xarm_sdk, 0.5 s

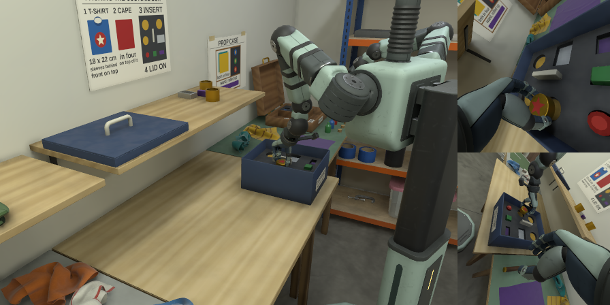R 399 -280 282, 0 0 -100, 31 95 0, 35, tips 12 15 104, 17 63 106, 3 63 105, -11 64 102. L 406 53 132, 0 0 -100, -98 21 0, 41, tips 13 -9 105, 20 -63 105, 5 -63 105, -8 -35 47. Base. Camera -429 994 693, 72 -58 -39, -63 -78 0
right.set_servo_cartesian([399.4, -280.2, 282.0, 179.9, -0.1, 162.2])
right.set_gripper_position(372)
right.move_thumb(12.4, 15.3, 104.2)
right.move_index(17.5, 63.2, 105.6)
right.move_middle(3.2, 63.3, 105.1)
right.move_ring(-10.8, 63.7, 102.3)
left.set_servo_cartesian([406.4, 53.5, 131.9, 179.9, -0.1, -102.3])
left.set_gripper_position(433)
left.move_thumb(12.9, -9.2, 104.6)
left.move_index(19.6, -63.0, 105.2)
left.move_middle(5.2, -62.6, 105.2)
left.move_ring(-8.3, -35.4, 47.2)
base.move(0.0, 0.0, 0.0)

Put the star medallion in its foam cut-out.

right.set_servo_cartesian([399.6, -279.9, 282.0, 179.8, 0.0, 162.2])
right.move_thumb(12.5, 15.1, 104.2)
right.move_index(17.4, 63.5, 105.6)
right.move_middle(3.3, 63.4, 105.1)
right.move_ring(-10.8, 64.1, 102.3)
left.set_servo_cartesian([408.7, 52.6, 121.0, 179.9, -0.1, -102.3])
left.set_gripper_position(276)
left.move_thumb(13.8, -22.9, 102.5)
left.move_index(18.9, -56.6, 104.2)
left.move_middle(5.1, -55.2, 103.3)
left.move_ring(-8.3, -35.5, 47.1)
base.move(0.1, 0.0, 0.0)
